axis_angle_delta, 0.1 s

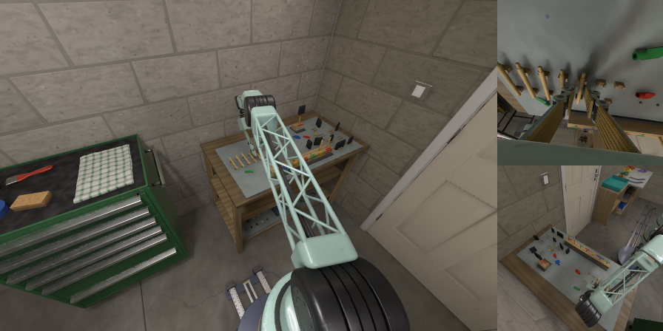R 877 -338 44, -57 0 -82, 1 -100 0, 26. Base. Camera 52 171 860, 63 -34 -70, -48 -88 0

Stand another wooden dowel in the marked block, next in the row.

position: 0.0 0.0 0.0; gripper: 0.0
base: 0.0 0.0 0.0
